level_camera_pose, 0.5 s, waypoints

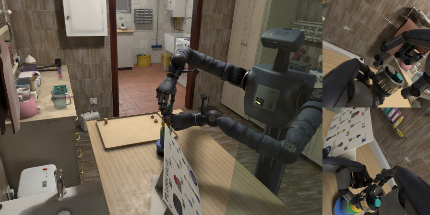R 49 470 1082, -2 100 2, -51 0 -86, 65, tips 15 7 124, 24 87 125, 6 87 125, -10 41 65, -22 40 59. L 54 518 1079, -53 31 79, 83 0 55, 14, tips 15 -29 123, 15 -72 125, 6 -45 63, -10 -43 56, -22 -41 51. Base. Camera 727, 2 40 92, 100 -4 0
R512617520498600502449500414065t500500500i500500500m500500500r500500500l500500500 L513630520447531579583500555014t500500500i500500500m500500500r500500500l500500500 B500500500

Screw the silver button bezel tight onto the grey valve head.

R512617520498600499535500406052t500510500i500490500m500490500r500499501 L514630520448531579583500555001t506462481i509547476 B500500501
